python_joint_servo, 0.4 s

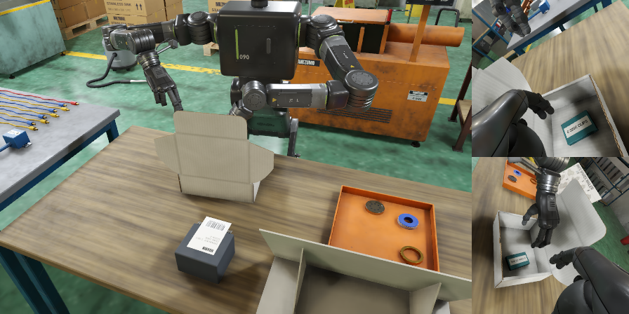R joints 72 77 -61 130 93 -64 0, 361 -230 244, 0 0 -100, 62 78 0, 96, tips 15 -12 123, 24 106 124, 7 107 126, -10 40 66, -21 39 60. L joints 76 27 -84 104 73 -55 4, 418 -42 136, 0 -1 -100, -29 96 -1, 71, tips 15 -4 124, 24 -90 125, 6 -90 125, -10 -40 66, -21 -40 60. Torso joints 306. Base. Camera 1300 259 778, -78 -22 -59, -25 97 -4
right.servo_j([1.264, 1.349, -1.064, 2.261, 1.627, -1.109, -0.001])
right.gripper.move(0.096)
right.move_thumb(0.015, -0.012, 0.123)
right.move_index(0.024, 0.106, 0.124)
right.move_middle(0.007, 0.107, 0.126)
right.move_ring(-0.010, 0.040, 0.066)
right.move_little(-0.021, 0.039, 0.060)
left.servo_j([1.327, 0.473, -1.470, 1.820, 1.283, -0.952, 0.071])
left.gripper.move(0.071)
left.move_thumb(0.015, -0.004, 0.124)
left.move_index(0.024, -0.090, 0.125)
left.move_middle(0.006, -0.090, 0.125)
left.move_ring(-0.010, -0.040, 0.066)
left.move_little(-0.021, -0.040, 0.060)
torso.move(0.306)
base.move(0.000, 0.000, 0.000)

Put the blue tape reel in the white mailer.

right.servo_j([1.267, 1.351, -1.061, 2.261, 1.633, -1.112, -0.004])
right.move_index(0.024, 0.106, 0.125)
right.move_middle(0.006, 0.106, 0.125)
right.move_ring(-0.010, 0.041, 0.066)
left.servo_j([1.348, 0.760, -1.430, 1.949, 1.425, -0.961, -0.063])
left.move_thumb(0.015, -0.003, 0.124)
left.move_index(0.023, -0.090, 0.125)
left.move_little(-0.021, -0.040, 0.059)
torso.move(0.304)
